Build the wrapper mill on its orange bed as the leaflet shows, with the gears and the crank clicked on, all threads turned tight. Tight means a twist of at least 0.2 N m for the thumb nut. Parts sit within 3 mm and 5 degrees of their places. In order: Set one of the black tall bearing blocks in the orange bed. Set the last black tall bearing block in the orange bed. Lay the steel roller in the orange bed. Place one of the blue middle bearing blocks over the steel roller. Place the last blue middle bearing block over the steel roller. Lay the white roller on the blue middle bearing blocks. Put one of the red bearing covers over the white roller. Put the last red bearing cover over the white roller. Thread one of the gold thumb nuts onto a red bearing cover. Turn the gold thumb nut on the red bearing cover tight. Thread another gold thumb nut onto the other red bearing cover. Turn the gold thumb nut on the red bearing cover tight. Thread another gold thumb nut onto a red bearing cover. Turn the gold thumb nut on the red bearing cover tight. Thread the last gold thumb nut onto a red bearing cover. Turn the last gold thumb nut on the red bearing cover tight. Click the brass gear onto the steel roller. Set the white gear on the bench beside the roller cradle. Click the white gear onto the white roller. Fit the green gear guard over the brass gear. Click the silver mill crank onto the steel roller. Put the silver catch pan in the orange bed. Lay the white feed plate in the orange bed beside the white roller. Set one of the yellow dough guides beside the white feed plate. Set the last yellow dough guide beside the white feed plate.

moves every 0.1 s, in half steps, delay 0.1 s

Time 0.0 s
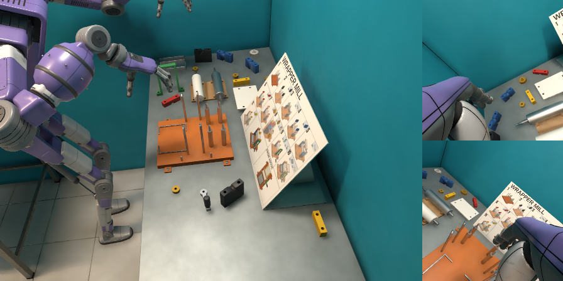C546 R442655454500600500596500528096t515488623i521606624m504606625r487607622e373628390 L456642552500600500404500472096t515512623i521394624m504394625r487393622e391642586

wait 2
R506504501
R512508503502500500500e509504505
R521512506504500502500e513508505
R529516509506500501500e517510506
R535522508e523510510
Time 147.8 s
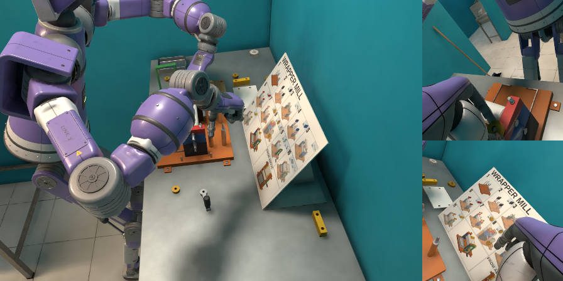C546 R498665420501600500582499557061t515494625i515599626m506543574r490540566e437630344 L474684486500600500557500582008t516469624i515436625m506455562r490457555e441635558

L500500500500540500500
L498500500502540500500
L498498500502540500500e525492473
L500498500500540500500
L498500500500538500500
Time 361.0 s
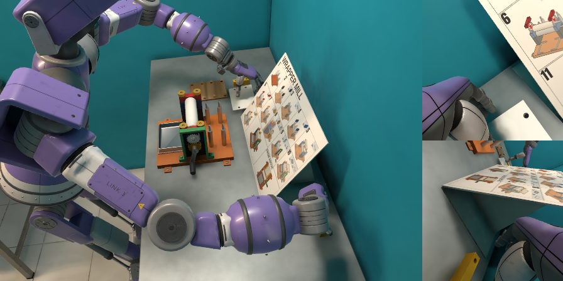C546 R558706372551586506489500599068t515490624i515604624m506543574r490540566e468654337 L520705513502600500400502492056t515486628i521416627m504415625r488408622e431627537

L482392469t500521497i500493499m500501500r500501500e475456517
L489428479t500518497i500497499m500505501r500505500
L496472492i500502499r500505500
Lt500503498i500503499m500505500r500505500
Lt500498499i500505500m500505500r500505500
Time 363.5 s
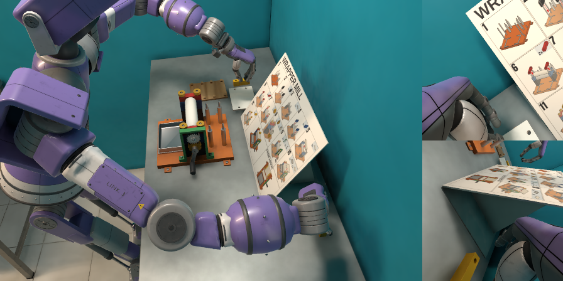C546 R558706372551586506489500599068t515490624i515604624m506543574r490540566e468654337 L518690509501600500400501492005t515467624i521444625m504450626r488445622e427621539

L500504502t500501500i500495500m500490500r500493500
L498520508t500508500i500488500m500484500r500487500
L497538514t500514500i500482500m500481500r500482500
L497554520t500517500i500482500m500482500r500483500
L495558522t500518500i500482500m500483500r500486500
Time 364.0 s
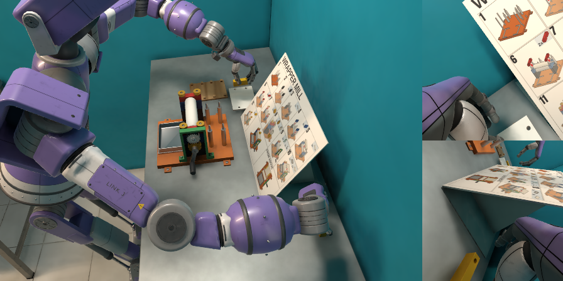C546 R558706372551586506489500599068t515490624i515604624m506543574r490540566e468654337 L517696511501600500400501492027t515474625i521432626m504432626r488432622e427622539

L495550520t500518500i500482500m500483500r500484500
L497536514t500518500i500482500m500483500r500481500
L500518506t500518500i500483500m500482500r500481499
Lt500517499i500484499m500482500r500484499
Lt500516496i500484496m500483497r500482497
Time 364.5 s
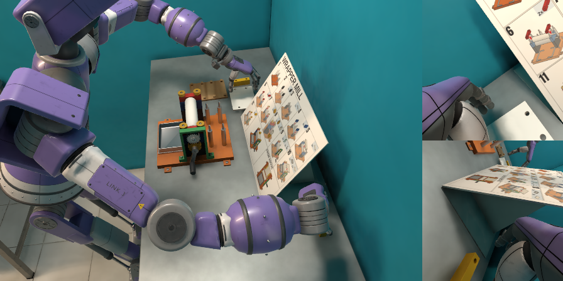C546 R558706372551586506489500599068t515490624i515604624m506543574r490540566e468654337 L516705514501600500400501492086t515504625i521402626m504403626r488404622e428626538

Lt500516493i500484493m500483494r500482494
Lt499512493i500488493m500488493r500486494
hold
Lt500503498
hold
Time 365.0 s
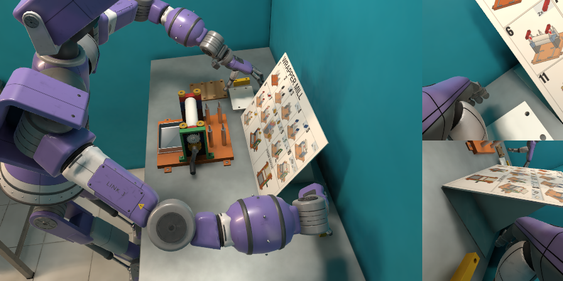C546 R558706372551586506489500599068t515490624i515604624m506543574r490540566e468654337 L516705514501600500400501492096t514522618i521383618m504383619r487382615e428626538

hold
L500502502r500501500
L500516502t500495503i500505503m500504503r500505503
L500532500500500498500
L502544498i500505503m500504503r500504503
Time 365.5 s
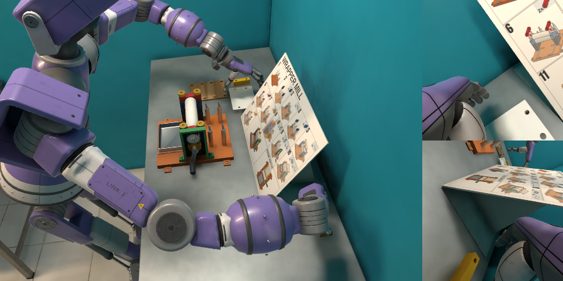C546 R558706372551586506489500599068t515490624i515604624m506543574r490540566e468654337 L516708514502600500400502492096t515520619i521387620m504386621r487386617e428628538

L502546500i500503502m500504502r500503502
L502542498m500503502
L500536500t500498501
L500524500t500495502i500502501m500501500e510506495
L500516500t500499501i500501500
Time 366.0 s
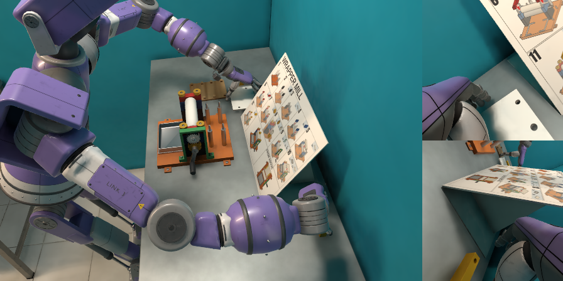C546 R558706372551586506489500599068t515490624i515604624m506543574r490540566e468654337 L517718514502600500400502492096t515517620i521390622m504390623r488389619e431632536

hold
L500502500
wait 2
Lt500493503i500502502m500503503r500505502
hold
Li500505503m500504502
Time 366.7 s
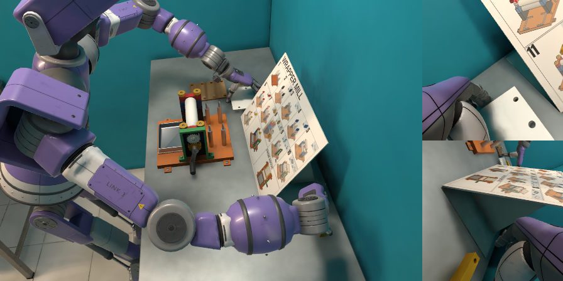C546 R558706372551586506489500599068t515490624i515604624m506543574r490540566e468654337 L517719514502600500400502492096t515515622i521390622m504391623r488390620e432632535

Lt500501499i500507502m500506500r500504501
Lt500503499i500505502r500506500
Lm500505500r500506500
Li500507500m500506500r500505500
Li500501500r500506500
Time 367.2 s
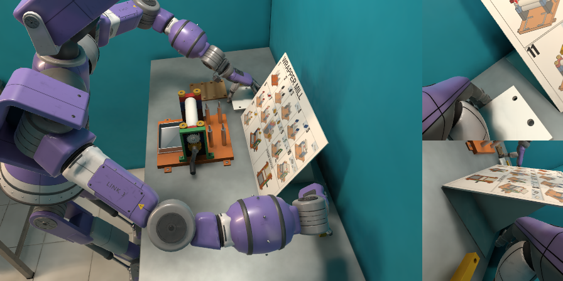C546 R558706372551586506489500599068t515490624i515604624m506543574r490540566e468654337 L517719514502600500400502492096t515514622i521397625m504399625r488400621e432632535

Lm500505500r500506500
Lm500505500r500506500
Lm500505500r500500501
Lt500496501i500502500m500500501r500501500
Lt500487504i500507502m500501500r500502500
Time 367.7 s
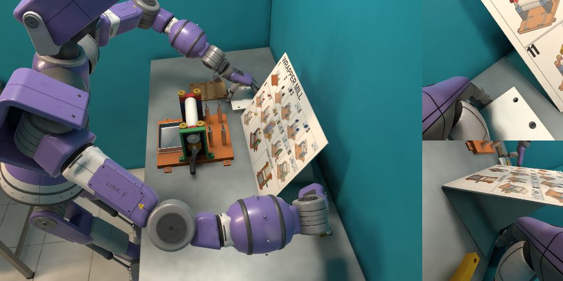C546 R558706372551586506489500599068t515490624i515604624m506543574r490540566e468654337 L517719514502600500400502492096t515515622i521399625m504405625r487404622e432632535

Lt500477505i500512502m500505500
Lt500473504i500514502m500509499r500505501
Lt499475504r500506501
Lm500509500
Lr501506501
Lt498476504
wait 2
L500480500502500500500
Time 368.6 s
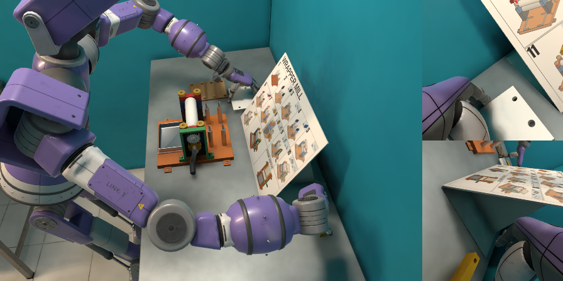C546 R558706372551586506489500599068t515490624i515604624m506543574r490540566e468654337 L517719514502600500400502492092t515511623i521403626m504405625r487404622e432632535

L498454500504500502500
L500422500516498507500
L494406494527498514500
L486408469529500516500
L471422442523500513500e518470495
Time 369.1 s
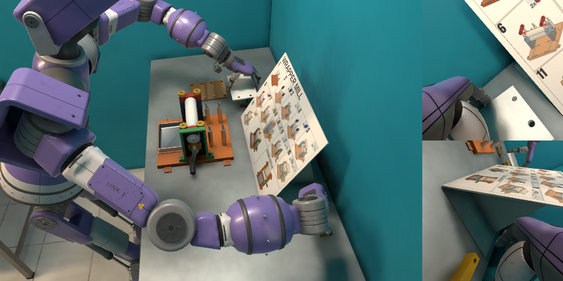C546 R558706372551586506489500599068t515490624i515604624m506543574r490540566e468654337 L515701513495599515401496491092t515511623i521403626m504405625r487404622e431625537

L459438415513500509500e520476493
L452450401
L447458391502500504500
L447458389500500504500
L448464393494502502500
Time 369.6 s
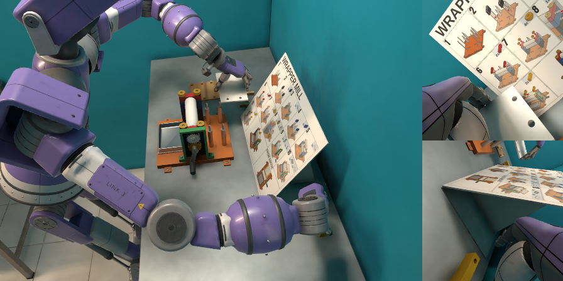C546 R558706372551586506489500599068t515490624i515604624m506543574r490540566e468654337 L504688491491597522401493490092t515511623i521403626m504405625r488404622e435622535

L446472393488504497500t498476504r500505500e533498480
L450490403476504493500e515506491
L459510419469504488500e494518504
L473528448473502490500
L487536475484502495500t498477504m501508500r501506501
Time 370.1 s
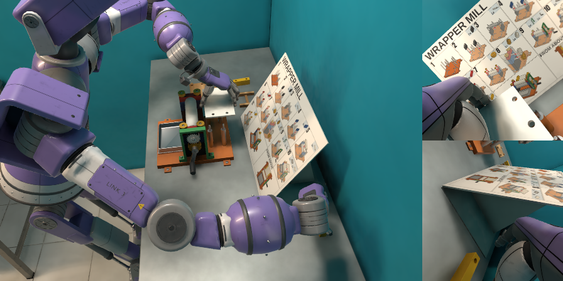C546 R558706372551586506489500599068t515490624i515604624m506543574r490540566e468654337 L492685466497600505400498494092t515511623i521403626m504405625r487404621e441623532

L496526492494500498500
hold
hold
hold
L502502502
L504504504
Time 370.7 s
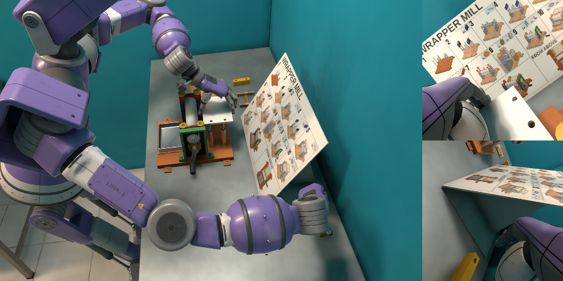C546 R558706372551586506489500599068t515490624i515604624m506543574r490540566e468654337 L491690464499600500400499494092t514511623i521403626m505405625r488404622e439627532

L502508504502498502500
L500510504
L500510502500500500500t500477504
L500510500
L500510500
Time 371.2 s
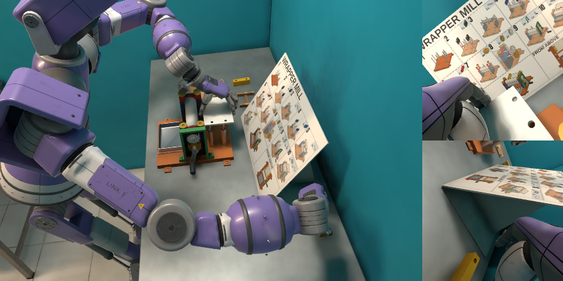C546 R558706372551586506489500599068t515490624i515604624m506543574r490540566e468654337 L492692465498600501400498494092t514511623i521403626m505405625r488404622e439628532

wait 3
Lt500486503i500507501m500505500r500503500
Lt500498501i500501500m500501500r500501500
L500498500t500501500i500499500m500499500r500499500
Lt500501499i500498500m500498500r500498500
Lt500500499i500498500m500498500r500497500
L500496500t500502498i500498500m500497500r500497500
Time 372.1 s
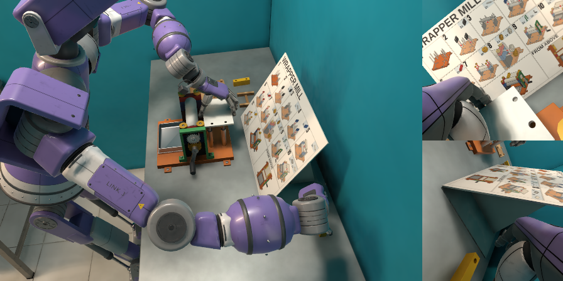C546 R558706372551586506489500599068t515490624i515604624m506543574r490540566e468654337 L492693465498600501400499494096t515514622i521401626m504404626r488402622e439628532

L500480500t500505497i500493498m500492500r500492500
L500462500500498500500t500504498i500493497m500489498r500490499
L502444506496494504500t500501500i500494498
L501436512489490511500t500498502m500495499e487462513
L503446524481482521500t500497502e477460519
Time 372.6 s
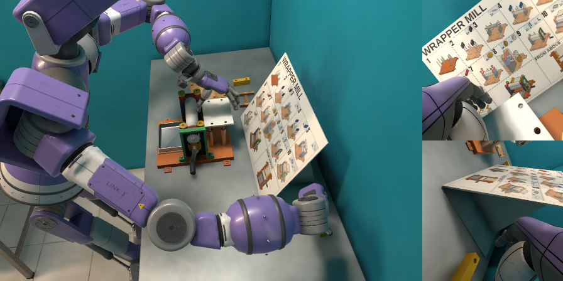C546 R558706372551586506489500599068t515490624i515604624m506543574r490540566e468654337 L492686465498600500400498492096t515517620i521393623m504393624r488392621e439625533

L504464534472474530500
L506474540464468536500
L504480540464466536500
L501482542464466536500
L501484542464466536500
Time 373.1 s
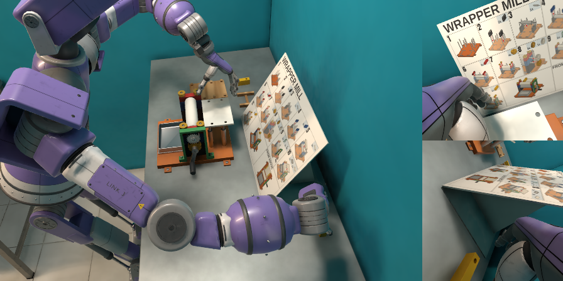C546 R558706372551586506489500599068t515490624i515604624m506543574r490540566e468654337 L492676473476593472409468474096t515515622i521392623m504391624r488391621e431619538

L501488542464466536500
L500490540466468536500
L500490540466468536500
L498492540466468536500
L498496540464466538500
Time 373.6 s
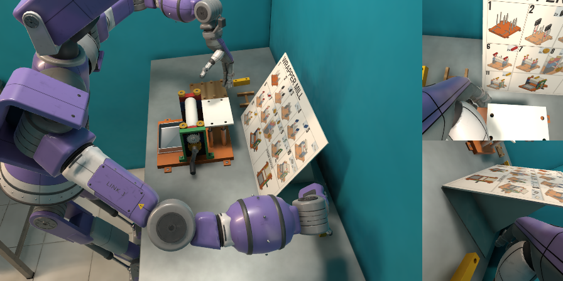C546 R558706372551586506489500599068t515490624i515604624m506543574r490540566e468654337 L492671482463567436435432466096t515515622i521392623m504391624r488391621e425619540

L498502540464466538500
L498520540466466536500
L496542540466466536500
L494570538466468536500
L494590534466468534500e515536491
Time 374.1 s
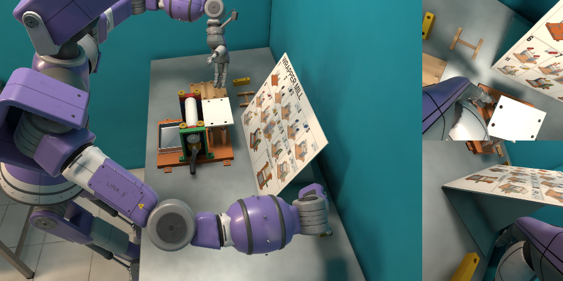C546 R558706372551586506489500599068t515490624i515604624m506543574r490540566e468654337 L491675492473527407475405480096t515515622i521392623m504391624r488391621e424624540

L494596528468470532500
L495580514474476524500
L495554490485484517500
L494524472493492510500
L496506474
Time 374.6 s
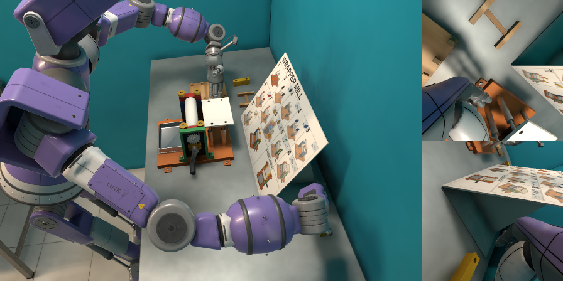C546 R558706372551586506489500599068t515490624i515604624m506543574r490540566e468654337 L491692496490501401499400499096t515515622i521392623m504391624r488391621e428632537

L499502490
hold
hold
hold
Li499500500m500507500r500501500
Lt500499500i497501500m500534495r500521501
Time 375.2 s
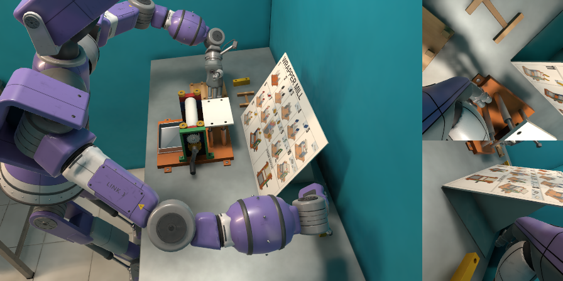C546 R558706372551586506489500599068t515490624i515604624m506543574r490540566e468654337 L490693493491500400501400500096t515514622i521392623m504393624r488391621e427633537

Lt500498501i496502500m501556476r501553488
Li496502500m501552460r502564458
Lm500529460r502541450
Lm501510475r502515464
Li499500500m501502489r501502487
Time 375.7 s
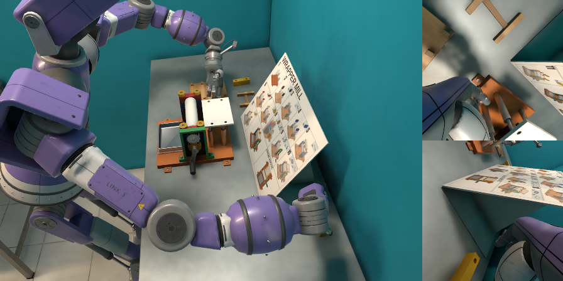C546 R558706372551586506489500599068t515490624i515604624m506543574r490540566e468654337 L490693493491500400501400500073t515513623i516394623m505456581r490459577e427633537

Lm501500496r500501494
Lm500500498r500499495
Lt499493502i499508502
Lt500487502i500515502
Lt500484501i500517501
